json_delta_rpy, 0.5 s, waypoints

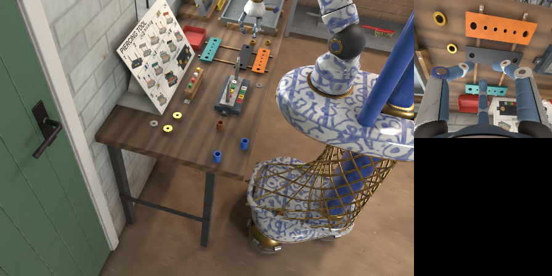R 404 -347 884, 0 1 -100, 37 93 1, 40, tips 0 -28 147, 24 14 147, -24 14 147. Base. Camera 230 1047 1745, 16 -64 -75, -96 -29 5

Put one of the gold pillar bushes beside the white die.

{"arm": {"position": {"x": -1.1, "y": -90.4, "z": -55.2}, "rotation": {"roll": -0.7, "pitch": -0.6, "yaw": 1.9}, "thumb": {"thumb_x": 0.0, "thumb_y": -0.4, "thumb_z": 0.0}, "index": {"index_x": 0.0, "index_y": 0.1, "index_z": 0.0}, "middle": {"middle_x": -0.1, "middle_y": 0.0, "middle_z": -0.1}}}
